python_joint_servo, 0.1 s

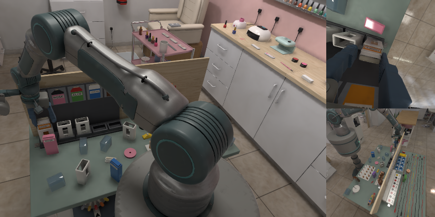R joints -4 73 64 2 38 26, 740 60 145, 9 3 -100, 39 92 6, 57. Torso joints 412. Base. Camera -97 290 878, 46 -62 -63, -74 -67 12
arm.servo_j([-0.077, 1.268, 1.119, 0.031, 0.655, 0.452])
arm.gripper.move(0.057)
torso.move(0.412)
base.move(0.000, 0.000, 0.000)

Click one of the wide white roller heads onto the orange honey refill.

arm.servo_j([-0.079, 1.215, 1.154, 0.031, 0.675, 0.445])
